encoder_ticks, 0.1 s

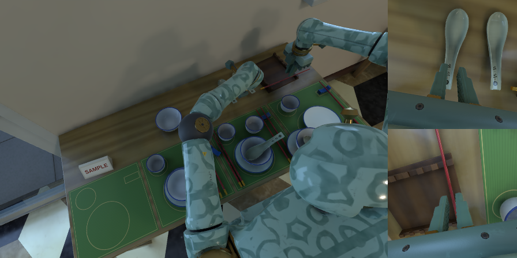R joints 130 48 -120 77 135 -95 142, 633 -369 70, 0 -1 -100, -100 -1 0, 13. L joints 122 -12 -112 61 -111 78 49, 654 -102 63, 39 -3 -92, -6 -100 0, 17. Torso joints 136. Base. Camera 212 209 784, 44 -10 -89, -40 -91 -9
3527,2591,679,2920,3582,972,3660,13,3439,1915,775,2737,781,2940,2601,17,136,0,0,2048

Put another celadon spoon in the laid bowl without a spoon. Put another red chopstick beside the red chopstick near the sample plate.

3524,2585,680,2913,3582,975,3668,13,3439,1914,770,2733,777,2939,2601,17,136,0,0,2048
